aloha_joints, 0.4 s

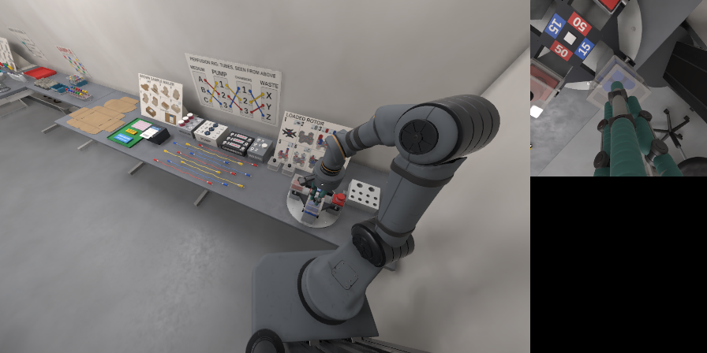R joints 56 -73 8 137 -11 40 42, 377 -64 996, 1 -1 -100, -57 -82 0, 19. Torso joints 806. Base. Camera 14 165 1632, 61 -3 -79, -5 -100 0
[0.979, -1.270, 0.142, 2.393, -0.195, 0.698, 0.729, 0.15, 0.806, 0.000, 0.000, 0.000]

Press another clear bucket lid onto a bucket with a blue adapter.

[1.076, -1.375, 0.292, 2.382, -0.136, 0.533, 0.769, 0.10, 0.806, 0.000, 0.000, 0.000]
